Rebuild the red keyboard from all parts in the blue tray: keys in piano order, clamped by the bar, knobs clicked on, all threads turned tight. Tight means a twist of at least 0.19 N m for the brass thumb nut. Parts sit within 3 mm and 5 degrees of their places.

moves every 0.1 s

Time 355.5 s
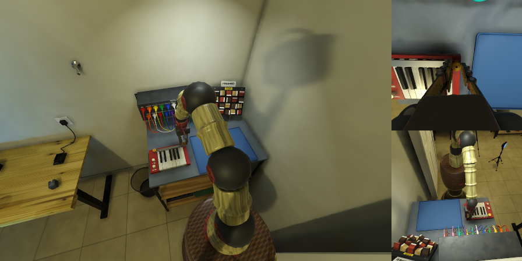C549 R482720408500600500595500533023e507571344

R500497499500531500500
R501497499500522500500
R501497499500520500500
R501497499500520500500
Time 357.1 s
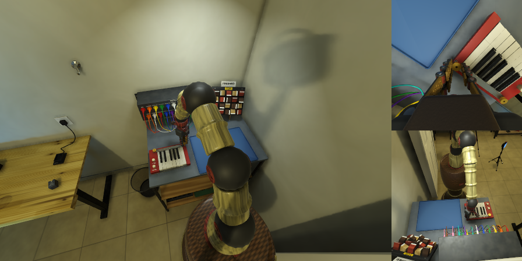C549 R482721408500600500438500421023e507571344

R501498498500522500500
R501497498500511499500
R501497498499509499500
R501497498499508500500
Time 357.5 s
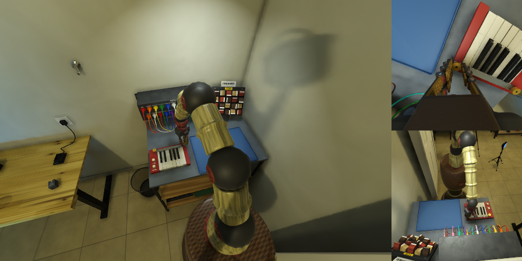C549 R482721408500600500426500432023e507571344

R501498498500506500510
R501498498500495500506
R501498498500480500500
R501498498500460500500
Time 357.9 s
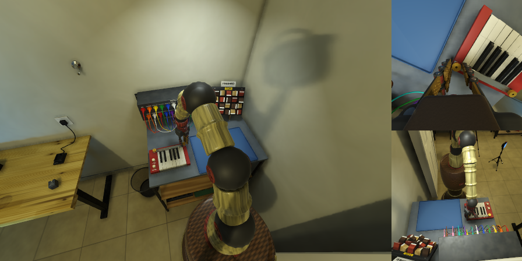C549 R482720408500600500431500428029e507571344

R501498499500445500500
R500499499500437500500
R500499499500436500500
R501499499500436500500
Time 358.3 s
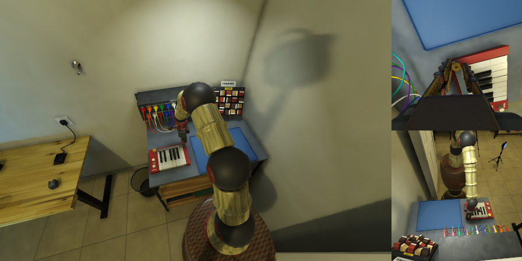C549 R482721408500600500515500401029e507571344

R501498499500436501500
R501498499500435501500
R501498499500435501500
R501498500500435500500
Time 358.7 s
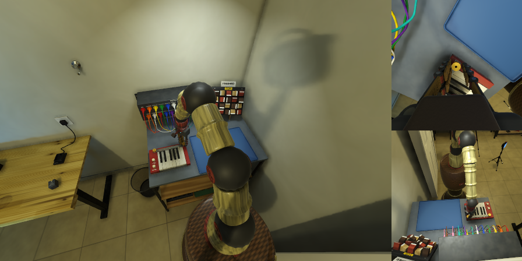C549 R482720408500600499586500449029e507571344

R500498500500436500500
R500499500500436500500
R500499499500436501500
R501498499500435501500
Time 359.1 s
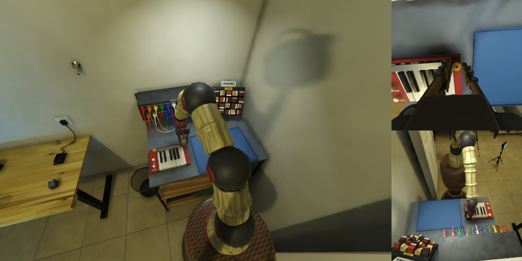C549 R482721409500600499597500524029e507571345

R501498499501435501500
R500498499501435500500
R500498499500436500500
R500498500500436500500
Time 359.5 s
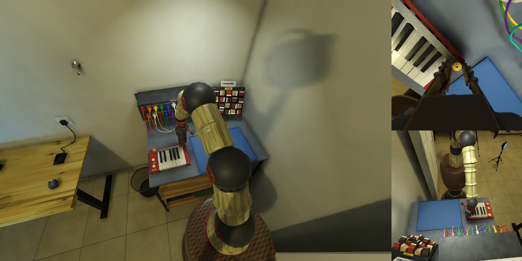C549 R482720409500600500542500591029e507571344

R500499500500435501500
R500499499500435501500
R500498499500435500500
R500498499501436500500
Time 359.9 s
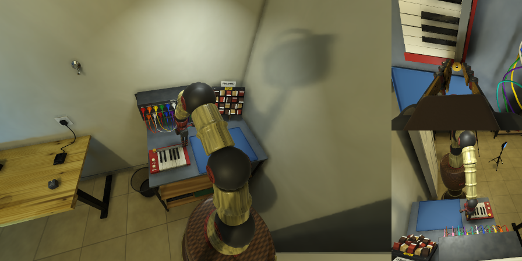C549 R482720409500600499446501584029e507571344

R500498499501436501500
R500498498500436501500
R501498499500438500491
R501498499500450500500
